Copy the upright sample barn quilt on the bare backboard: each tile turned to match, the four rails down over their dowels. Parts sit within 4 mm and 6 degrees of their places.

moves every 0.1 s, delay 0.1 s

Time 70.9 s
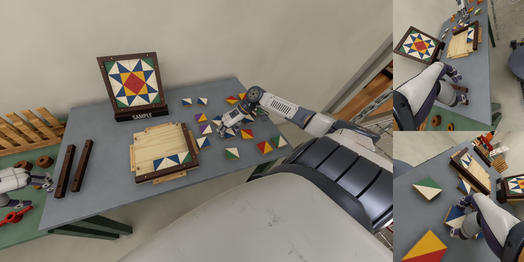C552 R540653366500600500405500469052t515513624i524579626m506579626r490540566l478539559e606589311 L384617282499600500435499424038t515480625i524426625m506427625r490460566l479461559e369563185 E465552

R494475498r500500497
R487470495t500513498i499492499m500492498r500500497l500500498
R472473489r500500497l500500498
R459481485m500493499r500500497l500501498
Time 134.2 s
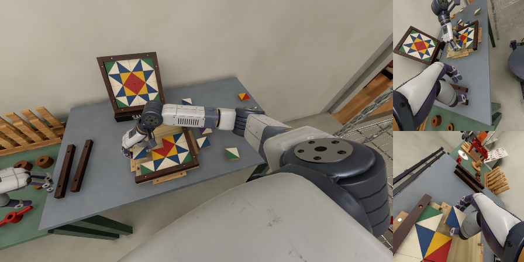C552 R440642331500600500403500474049t516514624i524578625m507578625r490542556l478542551e544599337 L384617282499600499435499424038t515480625i524426625m506427625r490460566l479461559e369563185 E465552

hold
hold
hold
R500506501
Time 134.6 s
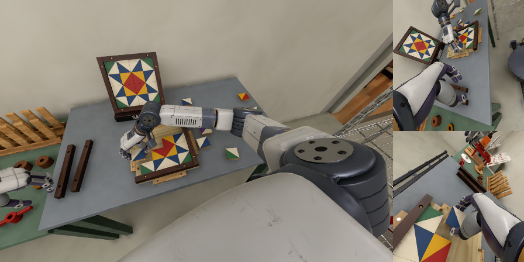C552 R439642330499600500404500471049t516514624i524578625m507578625r490542556l478542551e542600337 L384617282499600500435499424038t515480625i524426625m506427625r490460566l479461559e369563185 E465552

R500512501499500499500
R500516500
R500515500
R500513499
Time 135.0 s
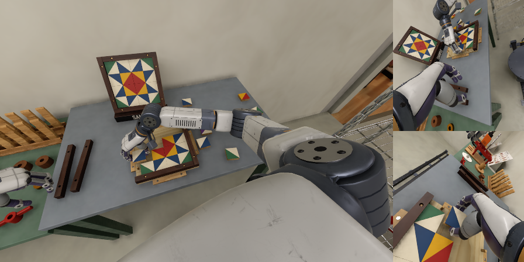C552 R439646330500600500404500471049t516514624i524578625m507578625r490542556l478542551e542601336 L384617282499600500435499424038t515480625i524426625m506427625r490460566l479461559e369563185 E465552

R501510498t500514498i499493499r500501500
R501506497
R501503497t500511499i499495500m500495499
R501502498t500504500i500498500m500498500r500499500
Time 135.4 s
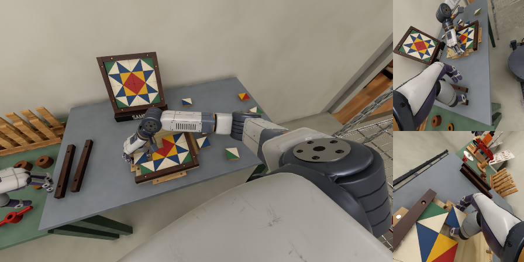C552 R439650330500600499404500471049t516514624i524578625m507578625r490543556l478542551e543602335 L384617282499600500435499424038t515480625i524426625m506427625r490460566l479461559e369563185 E465552

R502502499t501499500i500501500m500501500
R502501500501500498500t501497500i500503500m500503500
R501500500502500495500t501495500i500505500m500505500
R497496500503500490500t500495500i500506500m500506500r500499502l501498502
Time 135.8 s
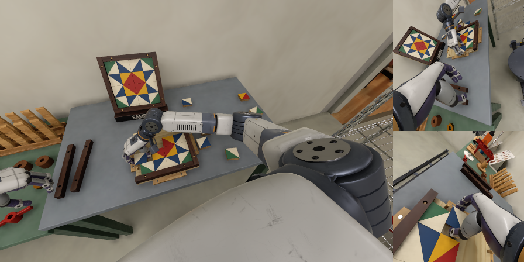C552 R440651329501600500404501471053t516512624i524580625m507580625r490542556l478542551e543602335 L384617282499600500435499424038t515480625i524426625m506427625r490460566l479461559e369563185 E465552

R496493499504500485500t499498500i500504500m500504500r500499506l501497503
R497492500506500482500r500499506l500498506
R499493500506500482500r500500503
R506495502504500488500r500500502l500500503
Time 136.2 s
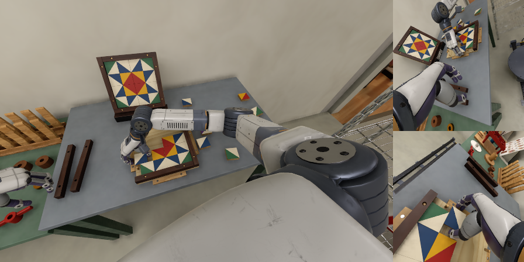C552 R439649329518598505406519471062t515508624i524585625m507585625r490541561l479539555e534599337 L384617282499600499435499424038t515480625i524426625m506427625r490460566l479461559e369563185 E465552

R512498504r500500502l501500502
R516500505l501500502
R513500504r500500502
R508500502r500500502
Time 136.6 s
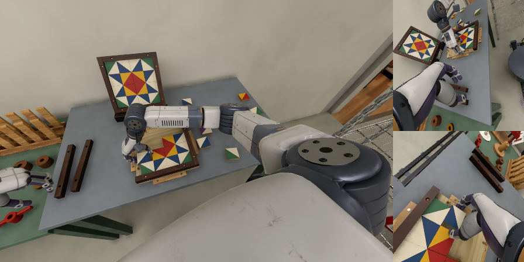C552 R443647331528595508409530472062t515508624i524585625m507585625r490541564l479539559e532596339 L384617282500600500435499424038t515480625i524426625m506427625r490460566l479461559e369563185 E465552

hold
hold
hold
hold
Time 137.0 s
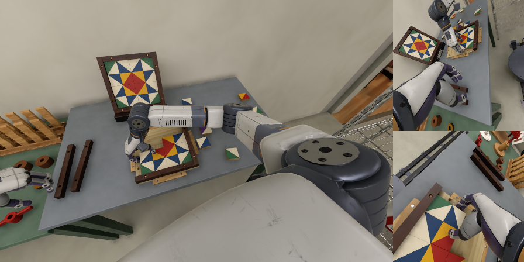C552 R445647331528596508409530472062t515508624i524585625m507585625r490541566l479539559e534596339 L384617282500600500435499424038t515480625i524426625m506427625r490460566l479461559e369563185 E465552

R497498499
R494495498
R495487498
R500480501t500499500i500501500m500501500
